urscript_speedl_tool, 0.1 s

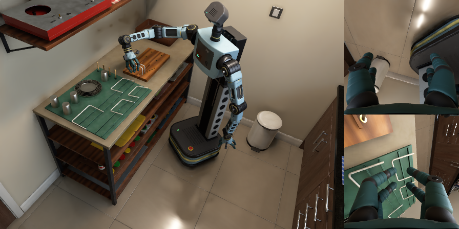R -166 1147 1536, 35 84 -42, 65 -54 -54, 19, tips 19 -18 131, 19 18 131, -19 18 131, -19 -19 131. L 625 1681 1317, 25 95 19, -94 19 27, 112, tips 19 66 131, 19 -66 131, -19 -66 131, -19 66 131. Base. Camera 2128, 7 72 69, 100 -10 0

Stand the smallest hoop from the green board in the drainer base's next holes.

speedl(in_tool([-0.138, 0.023, 0.114, 0.42, 0.39, -0.36]), a=5) # right
rq_move(210) # right
set_thumb([0.000, 0.000, 0.000]) # right
set_index([0.000, 0.000, 0.000]) # right
set_middle([0.000, 0.000, 0.000]) # right
set_ring([0.000, 0.000, 0.000]) # right
speedl(in_tool([0.000, 0.000, 0.000, 0.00, 0.00, 0.00]), a=5) # left
rq_move(0) # left
set_thumb([0.000, 0.000, 0.000]) # left
set_index([0.000, 0.000, 0.000]) # left
set_middle([0.000, 0.000, 0.000]) # left
set_ring([0.000, 0.000, 0.000]) # left
set_base([0.000, 0.000, 0.00])
